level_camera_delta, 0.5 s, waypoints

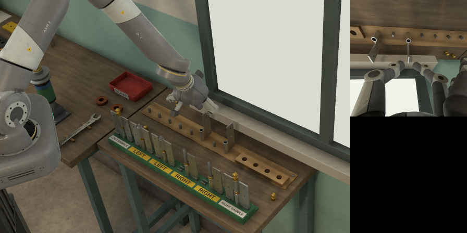R -78 1227 1443, 24 90 36, -75 -7 66, 19, tips 0 -22 176, 30 125 157, 0 21 178, -30 125 157. Camera 1365, -9 65 75, 99 14 0

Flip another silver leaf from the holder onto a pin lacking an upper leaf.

R498566499499500499501t500502500i500500500m500499500r500500500
